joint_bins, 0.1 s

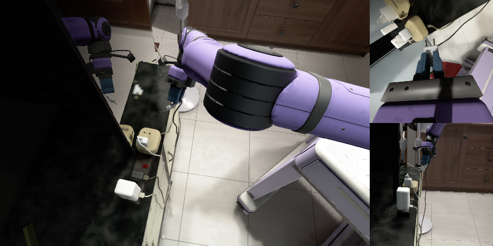R joints 45 82 -53 85 -84 -95 -55, 497 -672 132, 62 33 -72, -71 -15 -68, 11. Camera 725 -328 761, -28 -35 -89, -80 60 2

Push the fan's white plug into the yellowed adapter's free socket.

123 126 128 130 127 131 163 0
